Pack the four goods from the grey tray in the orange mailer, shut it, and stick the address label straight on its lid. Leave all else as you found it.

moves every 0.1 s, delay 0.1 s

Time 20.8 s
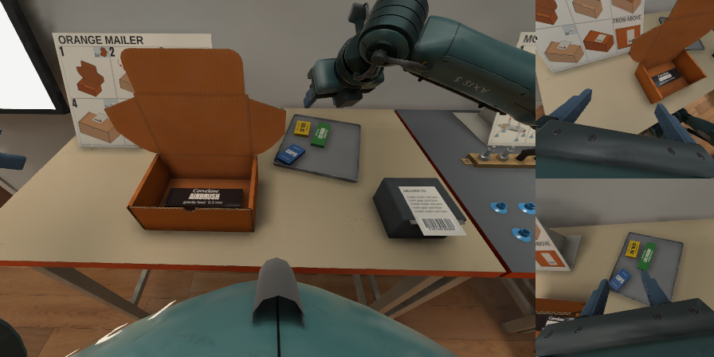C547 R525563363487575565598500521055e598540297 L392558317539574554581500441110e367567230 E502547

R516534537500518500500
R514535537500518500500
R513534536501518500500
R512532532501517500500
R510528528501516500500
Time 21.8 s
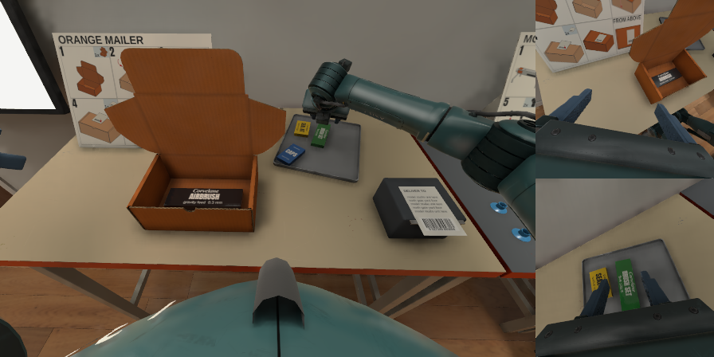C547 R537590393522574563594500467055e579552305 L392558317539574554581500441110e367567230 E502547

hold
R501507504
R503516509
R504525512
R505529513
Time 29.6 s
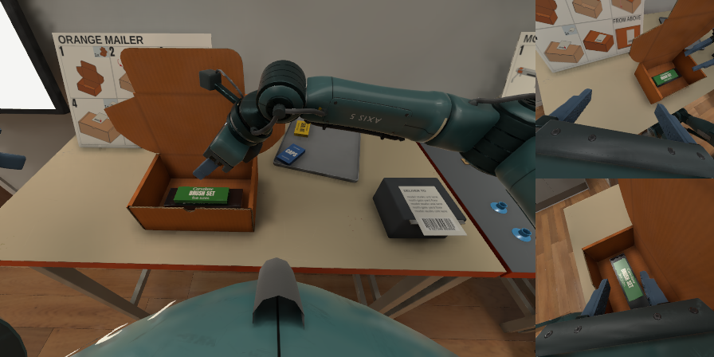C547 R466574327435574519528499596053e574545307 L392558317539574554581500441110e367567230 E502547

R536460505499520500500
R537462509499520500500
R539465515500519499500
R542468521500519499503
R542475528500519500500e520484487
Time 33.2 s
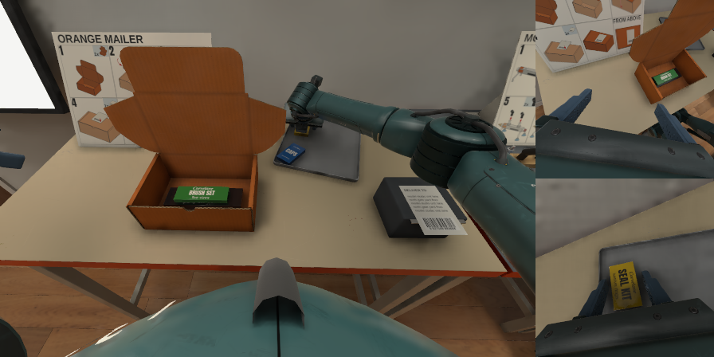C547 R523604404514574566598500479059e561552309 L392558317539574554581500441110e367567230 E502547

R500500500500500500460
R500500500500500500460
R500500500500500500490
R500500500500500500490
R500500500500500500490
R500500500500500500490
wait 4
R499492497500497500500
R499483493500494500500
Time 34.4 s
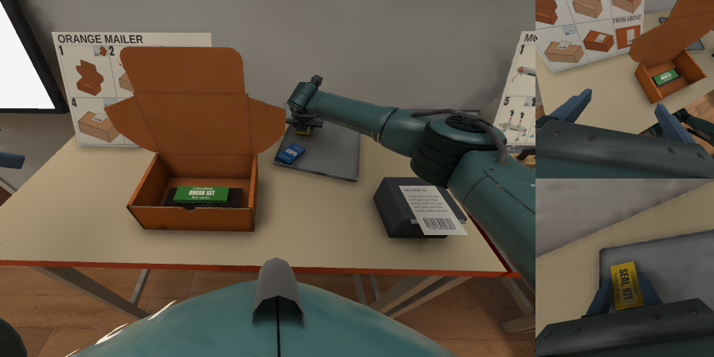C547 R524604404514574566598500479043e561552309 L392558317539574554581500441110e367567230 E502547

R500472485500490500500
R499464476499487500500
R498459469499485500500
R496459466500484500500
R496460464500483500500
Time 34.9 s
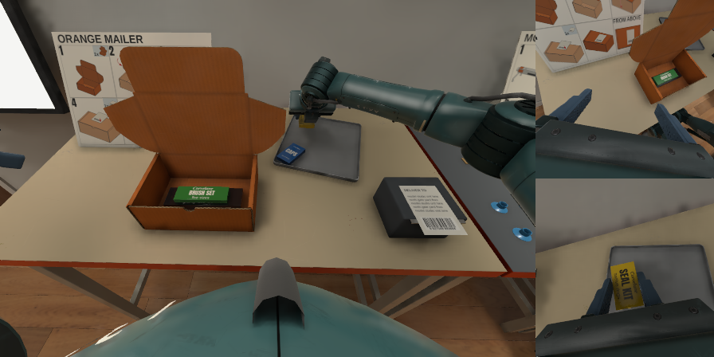C547 R523588394501574567600500499043e578545306 L392558317540574554581500441110e367567230 E502547

R495461462499483500500
R494462461499484500500e528481485
R493462460499484500500e523481486
R492463459499483500500e522484485
R490465458499483500500e520486485
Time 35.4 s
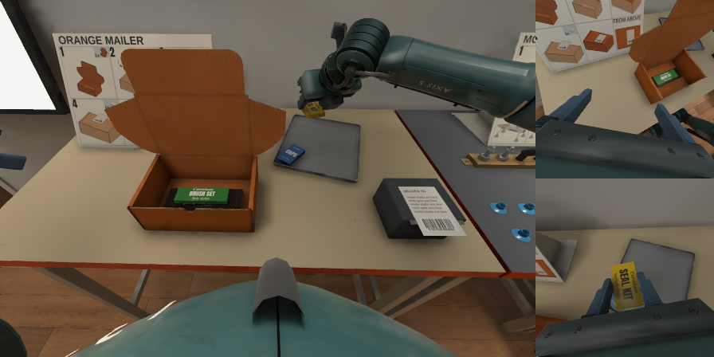C547 R520568373481574565596500529043e595536299 L392558317540574554581500441110e368567230 E502547

R487467457499483500500e516487487
R485469457499483500500e511489490
R481472456500482501500e507489492
R476477455500482501500
R469485456499482500500
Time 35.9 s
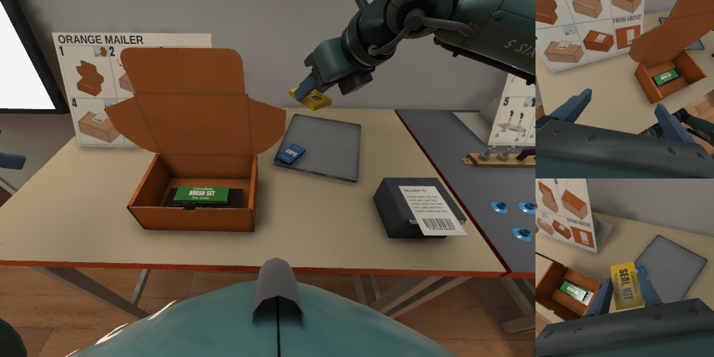C547 R513550349461574555581500558043e603528292 L392558317539574554581500441110e367567230 E502547

R463493458499481500500
R458505466500481500500
R455517474500481500500
R455527484499482500500
R456532493500483501500e473517518
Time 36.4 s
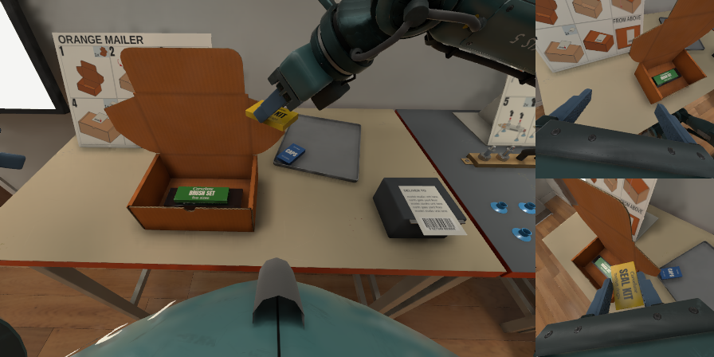C547 R493549328445574538556499583043e595528297 L392558317539574554581500441110e367567230 E502547

R459535500500484501500e473518516
R461537504500484500500
R462537506500483500500
R462536506500482501500
R466530505500482501500
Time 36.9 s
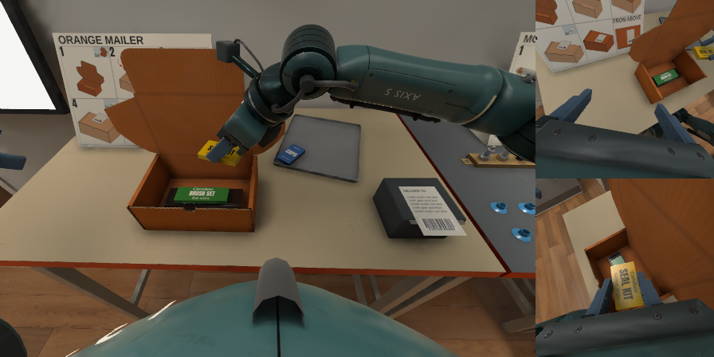C547 R471569327436575518527500596043e579539306 L392558317539574554581500441110e367567230 E502547

R471524502500483500500
R479515500500488500500
R487508499500492501500
hold
R499500500
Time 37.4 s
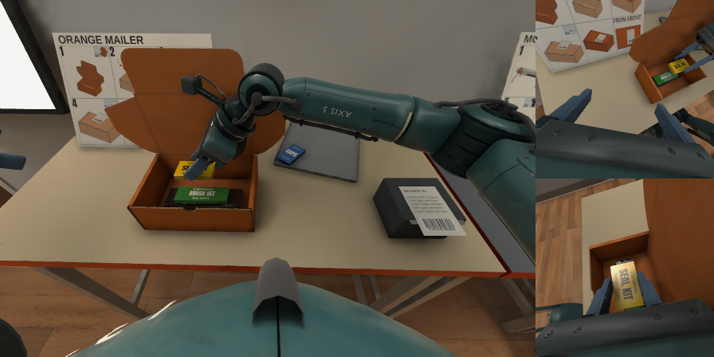C547 R457580328433574500501500600043e566548309 L392558317539574554581500441110e368567230 E502547

hold
hold
R500505500
R500512500
R500522500
R500529501
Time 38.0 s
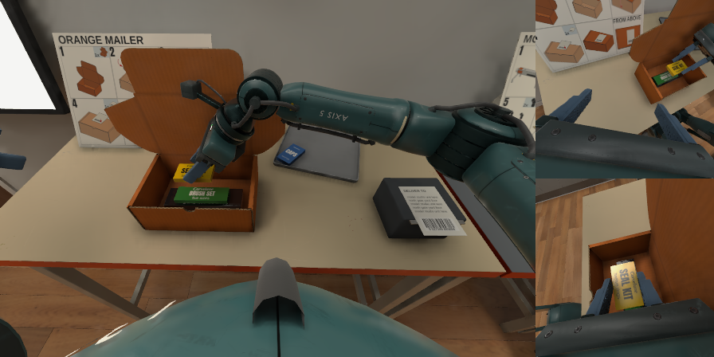C547 R456582328433574500500500600043e566550309 L392558317539574554581500441110e367567230 E502547

R500529500
R500523500
R501516500
R501510500501500499515
R500505500
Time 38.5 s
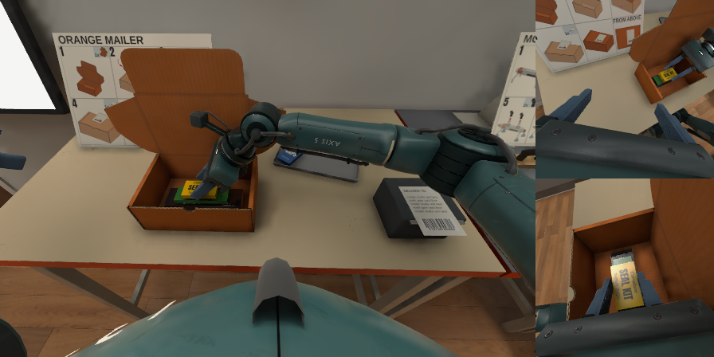C547 R456595328433574500500500600043e566557307 L392558317539574554581500441110e367567230 E502547

R499501499500500500500
hold
hold
hold
R501494500500502500500
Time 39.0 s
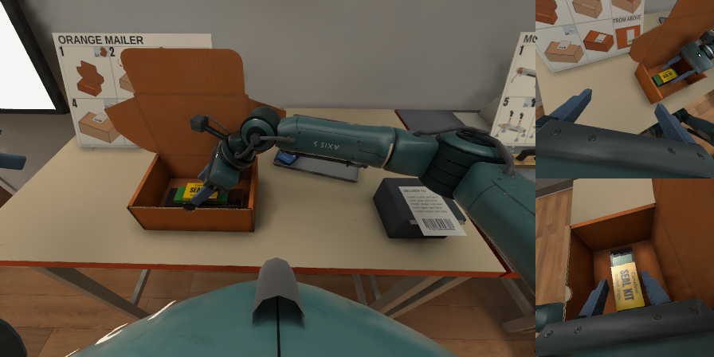C547 R456597328433574500500500600058e565557307 L392558317539574554581500441110e367567230 E502547

R503486500500505500500
R511476499500510500500
R520469498500513499500
R532470496500513499500
R542476494499512500500
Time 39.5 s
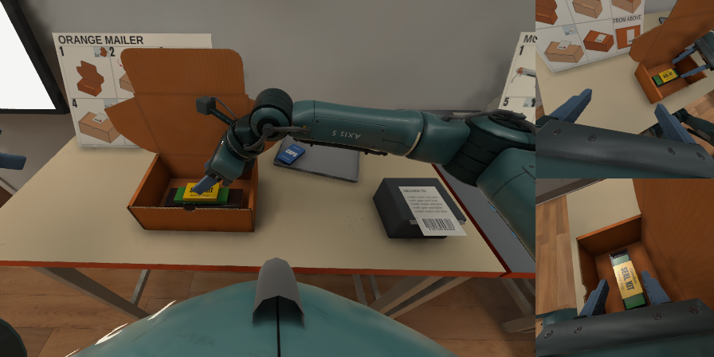C547 R463585327434575511516500599058e571551308 L392558317539574554581500441110e368567230 E502547

R547484494499511500500e544487485
R550490497500511499511
R551497502500511499500
R550502509499512499516
R546507519499512499500
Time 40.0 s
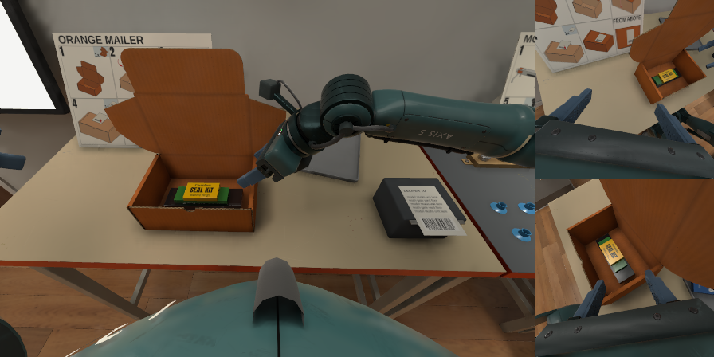C547 R489579327439575525537500593073e594545299 L392558317540574554581500441110e367567230 E502547

R540511529500511499510
R533514537500509499500
R527514542500508499504e506502495
R522514545499507500500
R519513547500507500500
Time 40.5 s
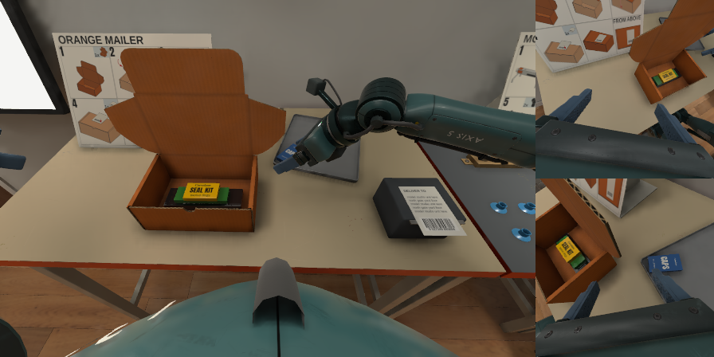C547 R508585346445576535554500584092e605547291 L392558317539574554581500441110e367567230 E502547

R516512546500507500500
R513509543500507499500
R509506532500506499500
R505503521501505500500
R502501510501503500500
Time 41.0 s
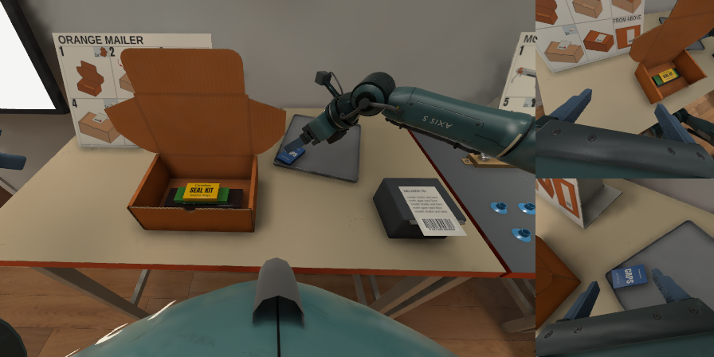C547 R515590367450576541563500577092e600549295 L392558317539574554581500441110e368567230 E502547

hold
R500500500
hold
R500501500
R498505501
R495510503
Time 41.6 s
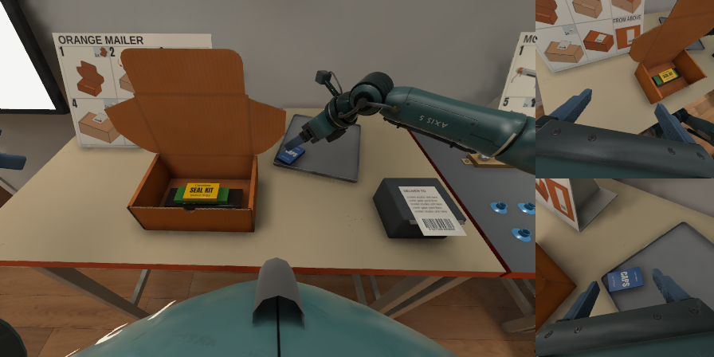C547 R515591369451576542565500576092e599550296 L392558317539574554581500441110e367567230 E502547

R491518506
R488523508500499500500
R490520507
R494513505
R497506502
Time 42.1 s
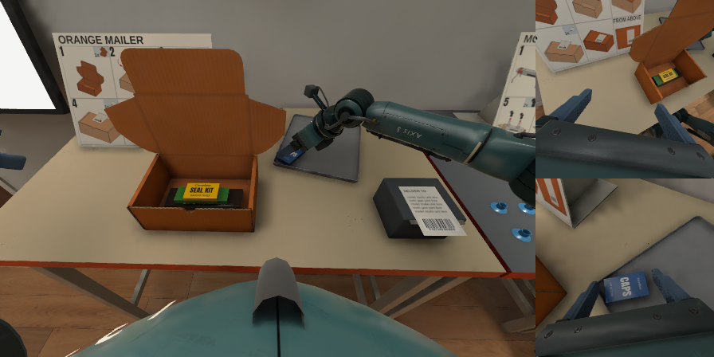C547 R510600372450576542564500577092e593554298 L392558317539574554581500441110e368567230 E502547

hold
R500500500
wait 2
R500501500
R500502501
R500504501
R500504500
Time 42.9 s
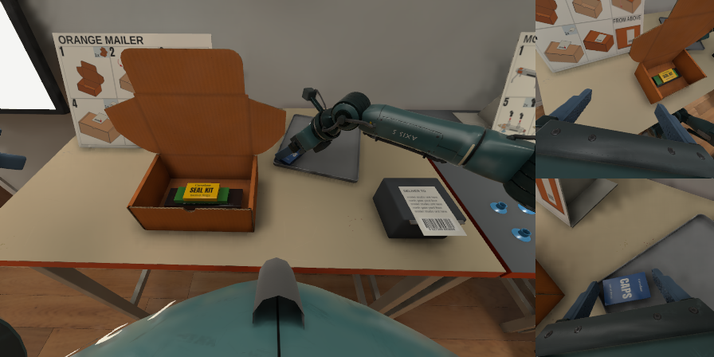C547 R510602373450576542564500577092e592555299 L392558317539574554581500441110e368567230 E502547

R500504499
R500504500
R500504500
R500503500
hold
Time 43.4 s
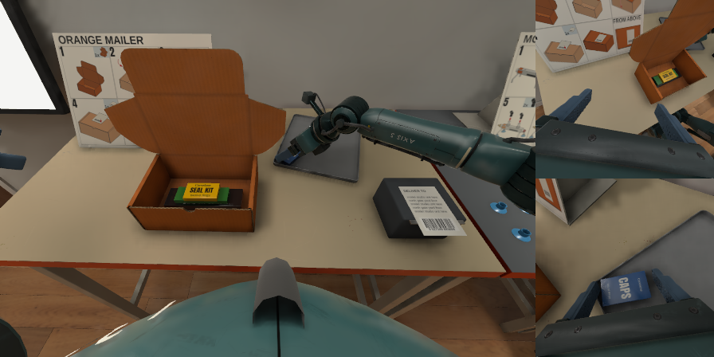C547 R510604373450576542564500577092e592556299 L392558317539574554581500441110e368567230 E502547

hold
hold
R500500500500500500460
R500500500500500500460
R500500500500500500460
R500500500500500500460
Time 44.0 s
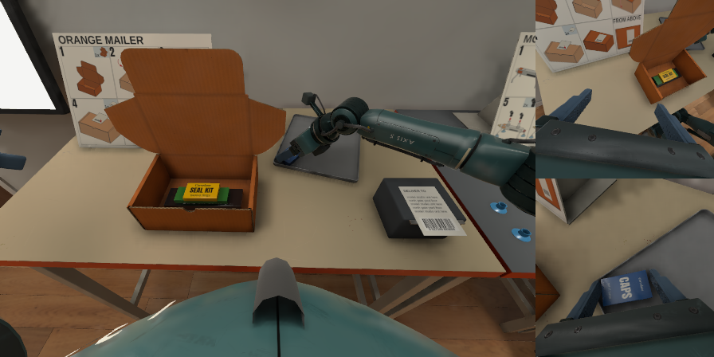C547 R510605373450576542564500577080e592556299 L392558317539574554581500441110e368567230 E502547

R500500500500500500490
R500500500500500500490
R500500500500500500490
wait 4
R500493497500498500500
R500485492500496500500
R501476480500494500500e515485494
R501471467500492500500
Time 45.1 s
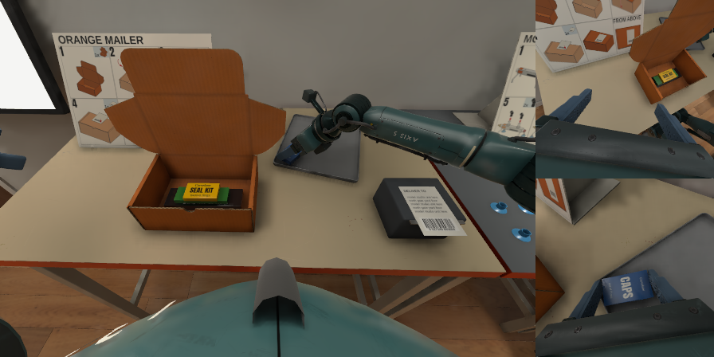C547 R510601371449576540562500579079e593555298 L392558317539574554581500441110e368567230 E502547

R500472458500490500500
R497475453499490500500
R494478450499490500500
R490480450499490500500
R483481452500491500500
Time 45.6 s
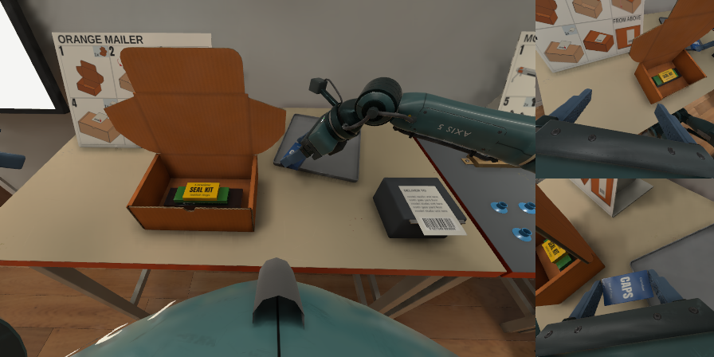C547 R509587348443576531548500588079e604548291 L392558317539574554581500441110e367567230 E502547

R475482455500491500500
R466484463499490500500
R457486471499490500500e475492521
R451492481500489500500e464494526
R448498491500489501500e459497526
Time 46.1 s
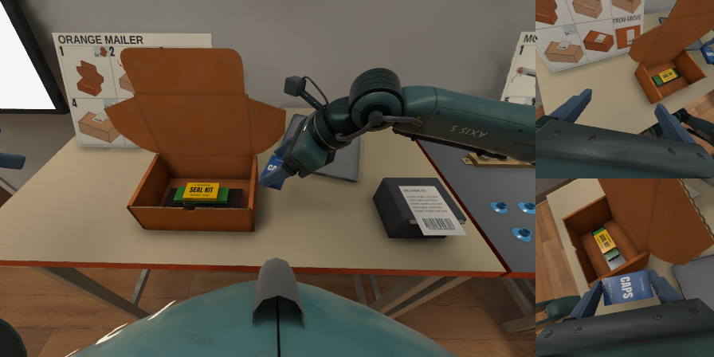C547 R494578326439576520531500595079e600544295 L392558317539574554581500441110e367567230 E502547

R447502500500488501500
R448505506500487500500
R450506509500488500500
R454505511500489501500
R465503509500492501500
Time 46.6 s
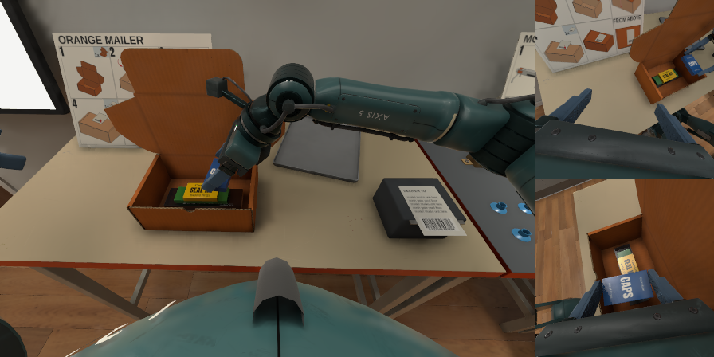C547 R466579325436577506509500600079e575545307 L392558317539574554581500441110e368567230 E502547

R478501506501495501500
R490500503
hold
R500500500500500500500
hold
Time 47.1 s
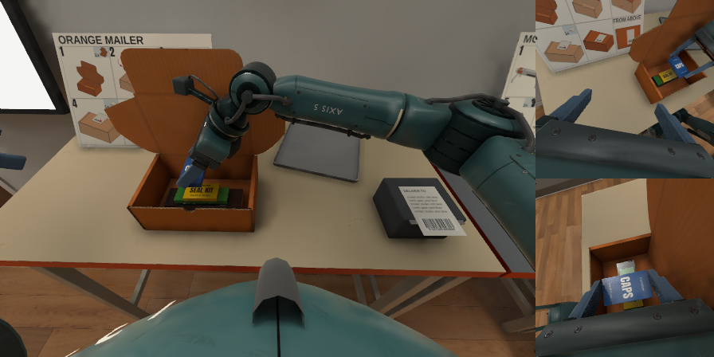C547 R455580328435576500500500600079e563547309 L392558317539574554581500441110e367567230 E502547

R500501500
R501508500
R501516500
R500525500
R500530500
R500525500
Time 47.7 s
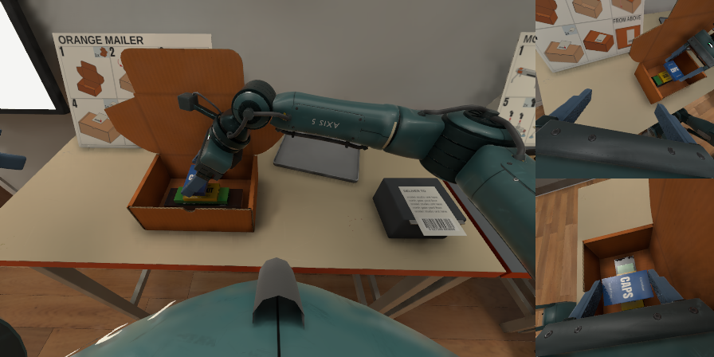C547 R455589328435576500500500600079e563550309 L392558317539574554581500441110e368567230 E502547

R500515500500500500514
R500506500
R500502500
hold
hold
hold
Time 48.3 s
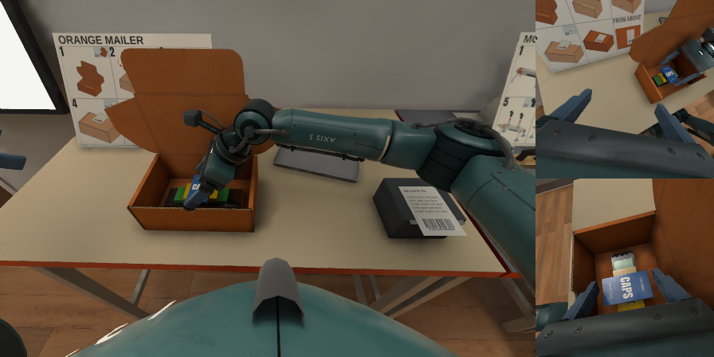C547 R455594328435576500500500600093e563554308 L392558317539574554581500441110e368567230 E502547

Le501503503
Le503509509
Le505513513
R500500500 Le506514514
L501500501e507515517
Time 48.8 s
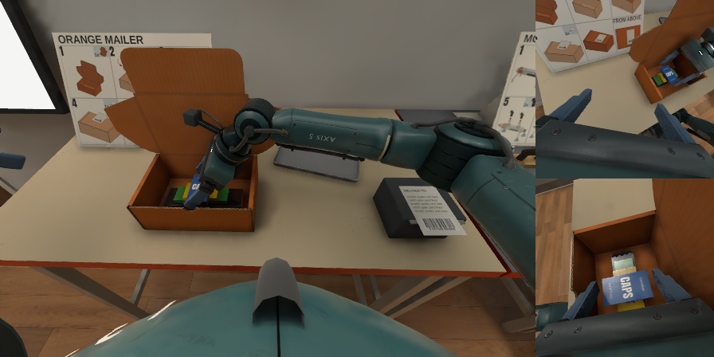C547 R455594328435576500500500600093e563554308 L392558317539574554581500441110e369571233 E502547

L501500501e509516519
Le510515519
Le510514520
Le508511515
hold
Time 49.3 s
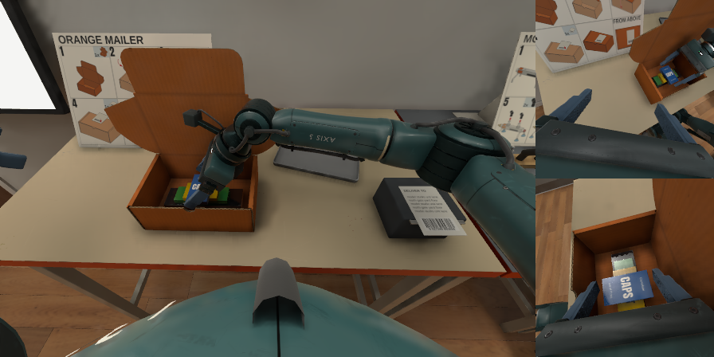C547 R455594328435576500500500600093e563554308 L392558317540574554581500441110e373579244 E502547

hold
L500500500
hold
hold
R500495499500500499500 L502499503500502501500
R500488497 L504498508500505501481e493488499
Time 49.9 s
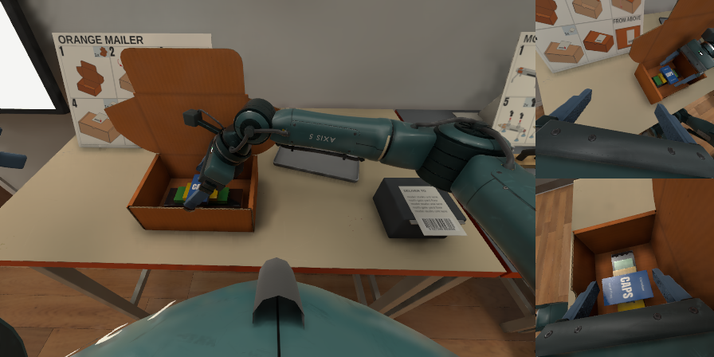C547 R455594328435576500500500600093e563554308 L392558317539574554581500441110e374580245 E502547

R501474494500501499500 L507496516500510501500e486475497
R503461490500501498500 L512494524500515501463e481460500
R504460489 L512493524500515501500e484458505
R504470491 L509495519500512500500e489466505
R505477494 L508496515500510500500e491467501
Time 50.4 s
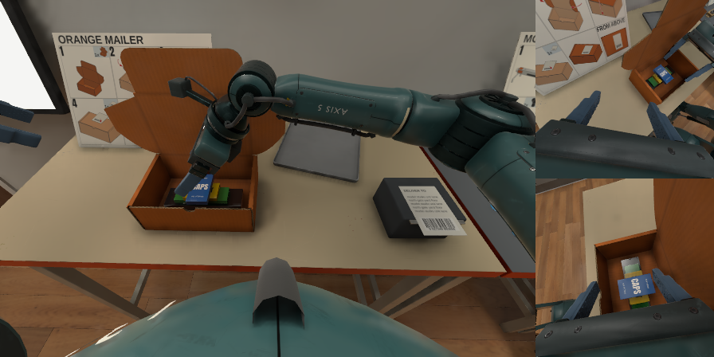C547 R456578324437577501501499600093e564545309 L397556328548576544567501425077e367565246 E502547

R505478494499500499500 L508496514500509500500e493468502
R505477494 L507495514501508500480e498478511
R507478494 L506495516501508500500e505498525
R511476496 L507495518500510501500e511509537
R513475496 L509495519500511501500
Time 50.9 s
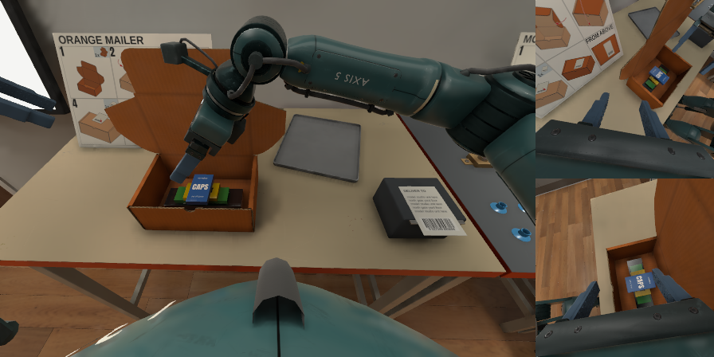C547 R460565320438578501501500600093e567538309 L400554336555576535553501416051e365553252 E502547

R517473497500500500494 L510494520500511501481
R526469499500500499500 L512493525500514502500
R536465503500500499484 L515492531500518502500e525487549
R543469508 L516491533500520502500e526475545
R545475514500500499481 L514491532500519502500e529469543
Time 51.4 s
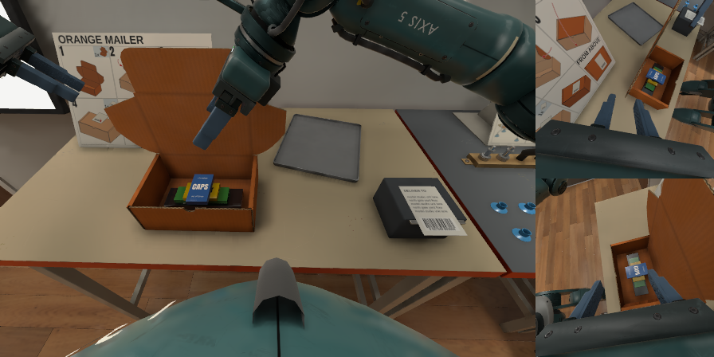C547 R474548321438579501501500600074e576531306 L406551349561577518528500404033e376553276 E502547

R545482520 L514492532500518502500e533465540
R544489527499500499481e514501494 L513493529500517502500e536462535
R541497534499500499500e516503492 L510495521500512502500e529465524
R536503539500500499482 L505497513500507501500e521475512
R530509542
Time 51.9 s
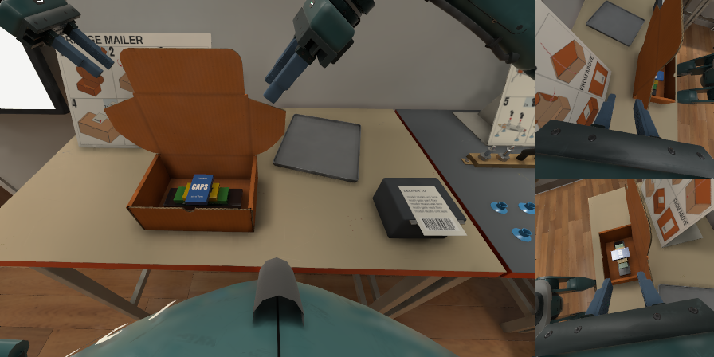C547 R498542335439580501502500600040e589530301 L412547363561579499499500400033e393534296 E502547

R524514545 L499500502
R518517546500501499500 L499501501
R513517542
R507513531
R503509519501500499500
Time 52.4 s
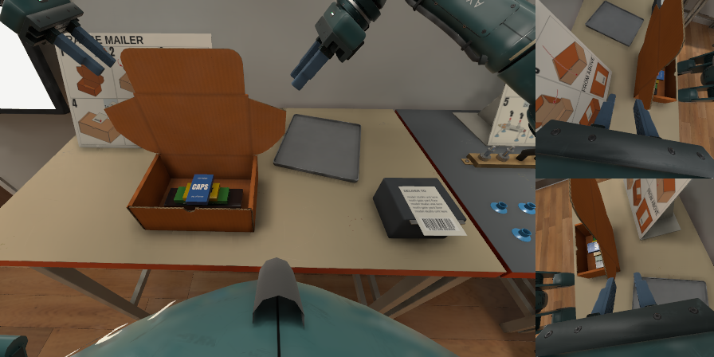C547 R509549359440580501502501600032e586533303 L412547364562579498497500400033e396531298 E502547

R500504509
hold
hold
hold
B494499501
B481497504
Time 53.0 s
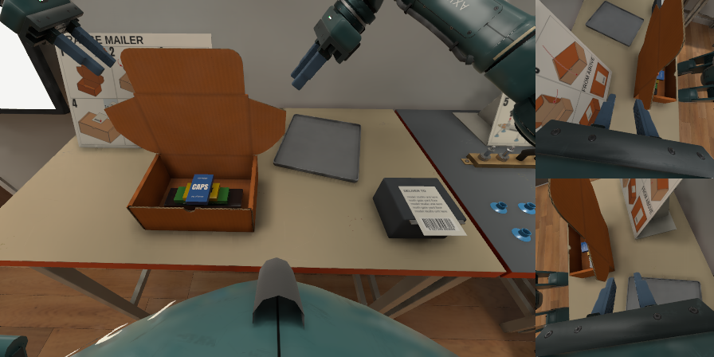C547 R509551362441581501502500600032e583533305 L412547364562579498497500400033e396531298 E502547

L500499498501500500500 B467495506
B463495507
R500499498 B470496505
L500501502 B486498503
hold
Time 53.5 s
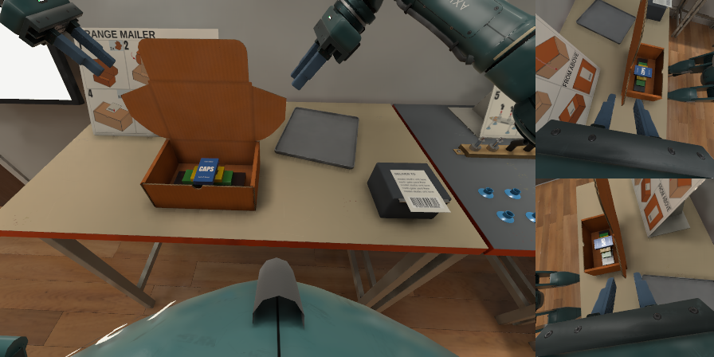C547 R509550362441581502502499600032e583534305 L412546364562579499497501400033e395531299 E502547

hold
hold
hold
hold
hold
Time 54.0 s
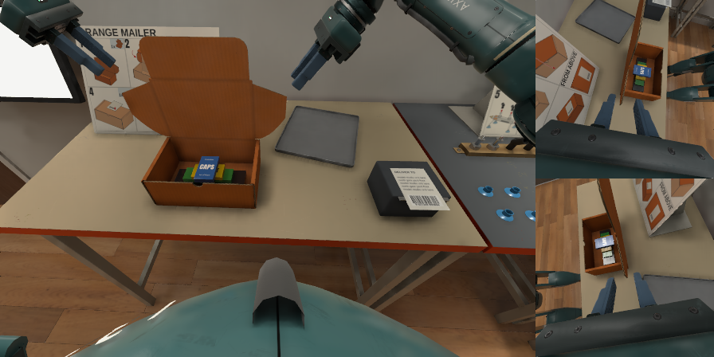C547 R509551362441581502502500600032e583533305 L412547364562579499497501400033e395531298 E502547

R500508500 L500508500
R500515499 L500515500
R500518500 L500518500
R501516500499500500500 L500516500
R501510500 L500509500
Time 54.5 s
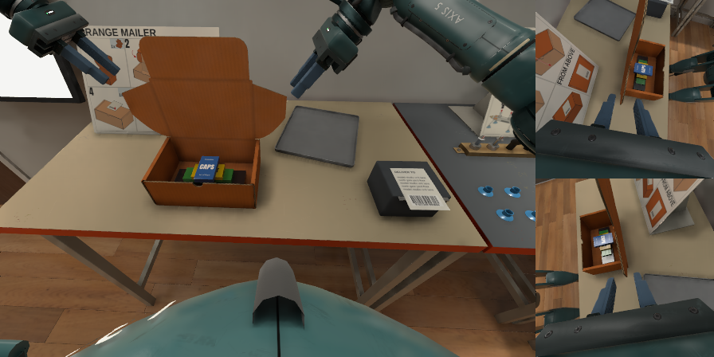C547 R509556362441581502502499600032e584536304 L412552364561579499497501400033e393535297 E502547

R500503500 L501503500
L500500500499500500500
L500500500
hold
R499501500 L500501500
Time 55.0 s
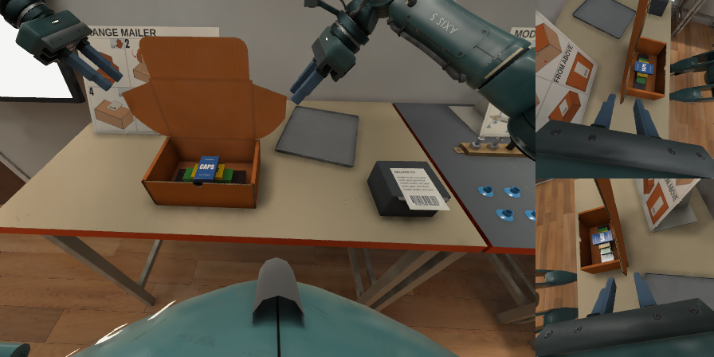C547 R509559362441581501502500600032e584538304 L412554364561579498497500400033e393536297 E502547

R496505499500501500500 L501506501
R492512499 L503512502
R488518500 L509519502
R485522500 L514522500
R486519501 L514519499
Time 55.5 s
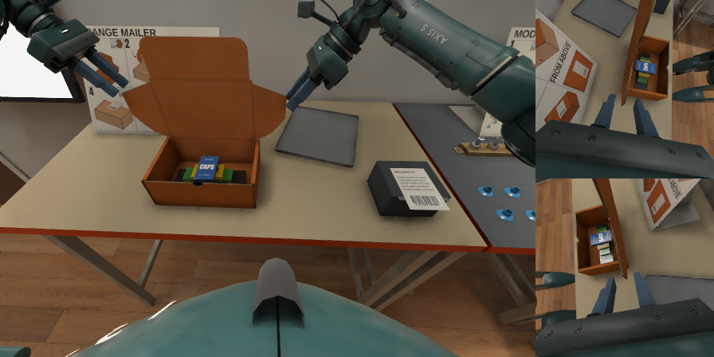C547 R506563362441581501503501600032e583540305 L414559365561579498497500400033e392539296 E502547

R490514500 L510513499500499499500
R495507500 L506507500
hold
hold
R500500500500500500468 L500500500500500500467
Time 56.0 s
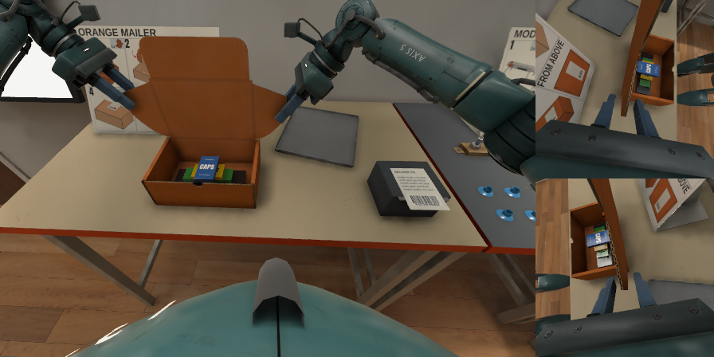C547 R501570362441581501503500600032e581543305 L419566365562579499498500400033e391544295 E502547

hold
hold
hold
hold
hold
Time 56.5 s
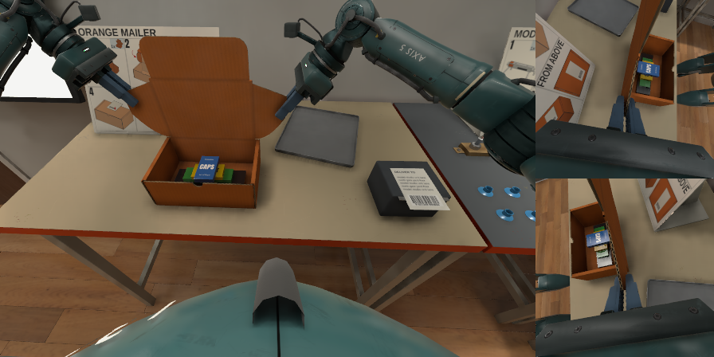C547 R501570362441581501503500600003e581543305 L419566365562579499498500400003e391544295 E502547

hold
hold
R500500498500503500500 L500500499501498500500
R500500497500506500500 L500500497501494500500
R499500495500511499500 L500500495501489500500
R499500493499515500500 L500501493500485500500
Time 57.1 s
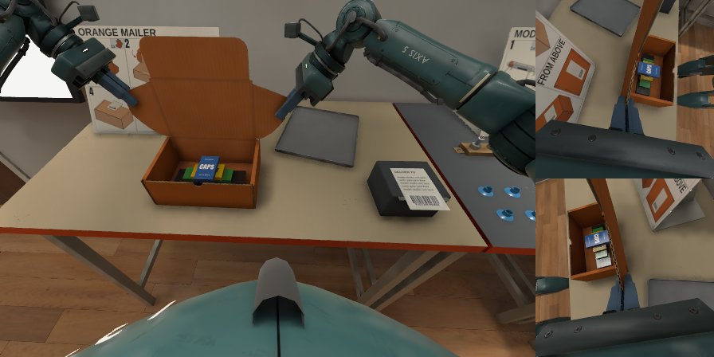C547 R501570361441581505507500600002e583543305 L419566364562579501502500400002e389545293 E502547

R498500491499517499500 L501501492500483500500
R497500491499518499500 L502501491500482500500
R497500491499518499500 L503501491500482500500
R496500491499518499500 L504501491500482500500
R496500492499518499500 L504501492500483500500
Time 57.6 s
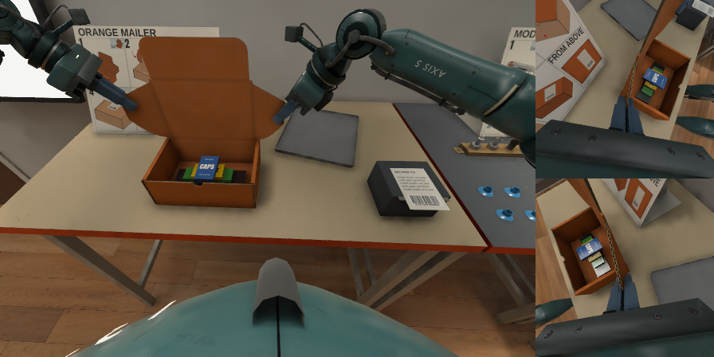C547 R500570357445580523538499593002e590541301 L419566360558579522534501406002e378549280 E502547

R495500492499519499500 L505501492500483500500
R494500493499519499500 L505501492500483500500
R493500493499518499500 L506501492500483499500
R493500493499518499500 L506502492500482499500
R492500494499518500500 L507502493500483500500
